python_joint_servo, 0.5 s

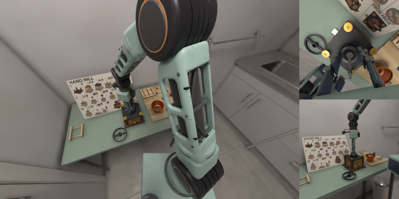R joints -31 25 7 112 -5 43 -35, 390 267 134, 1 -1 -100, 97 -23 1, 52. Torso joints 378. Base. Camera -3 135 690, 64 0 -77, 0 -100 0
arm.servo_j([-0.547, 0.436, 0.117, 1.952, -0.089, 0.756, -0.616])
arm.gripper.move(0.052)
torso.move(0.378)
base.move(0.000, 0.000, 0.000)

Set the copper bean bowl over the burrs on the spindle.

arm.servo_j([-0.545, 0.435, 0.118, 1.955, -0.086, 0.751, -0.617])
arm.gripper.move(0.069)
